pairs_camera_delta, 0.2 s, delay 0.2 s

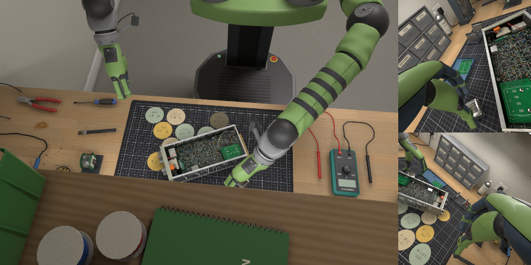R -222 -142 976, 5 44 90, 11 89 -44, 32, tips 15 17 147, 23 65 144, 6 65 143. L 138 150 1017, 6 43 90, 79 -57 22, 52, tips 15 -7 146, 23 -74 144, 6 -75 144. Camera 1027, -5 -44 -90

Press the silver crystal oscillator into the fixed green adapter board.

R: grip=+1 thumb thumb_x=+0 thumb_y=+0 thumb_z=+0 index index_x=+0 index_y=+0 index_z=+0 middle middle_x=+1 middle_y=+1 middle_z=+0 | L: position x=+2 y=+9 z=+18 grip=+1 thumb thumb_x=+0 thumb_y=-1 thumb_z=+0 index index_x=+0 index_y=+0 index_z=+0 middle middle_x=+0 middle_y=+0 middle_z=+0
